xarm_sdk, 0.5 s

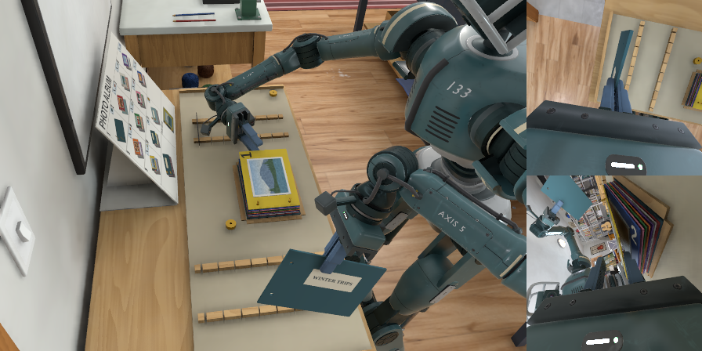R 443 -210 79, -35 92 -17, -1 -19 -98, 33. L 447 283 235, 39 9 -92, -9 -99 -14, 3. Base. Camera 698 691 884, -21 -69 -70, -97 25 5
right.set_servo_cartesian([443.2, -210.2, 78.7, -100.0, 4.3, 20.2])
right.set_gripper_position(255)
left.set_servo_cartesian([446.9, 282.8, 235.0, -171.6, -21.8, -8.3])
left.set_gripper_position(26)
base.move(0.0, 0.0, 0.0)

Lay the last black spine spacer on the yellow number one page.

right.set_servo_cartesian([455.0, -258.8, 111.9, -108.6, -1.0, 26.9])
right.set_gripper_position(140)
left.set_servo_cartesian([446.8, 282.7, 235.4, -171.6, -21.9, -8.3])
left.set_gripper_position(4)
